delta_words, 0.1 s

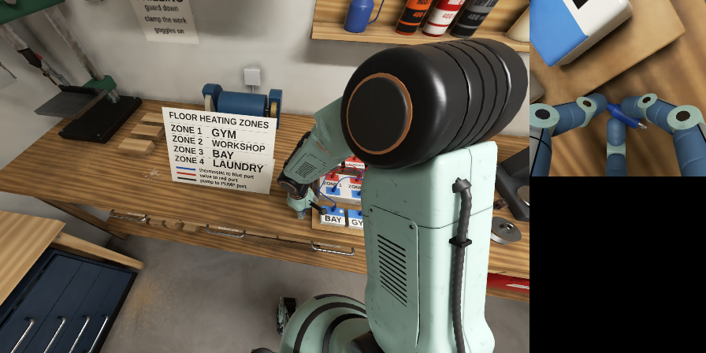R 148 659 316, 27 96 7, -92 28 -27, 14, tips 0 -20 147, 12 5 145, -12 5 146. Base. Camera 675, 0 82 58, 100 0 0

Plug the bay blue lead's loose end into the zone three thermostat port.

R up 5 close 14t500500500i492499496m509500496 B500500500
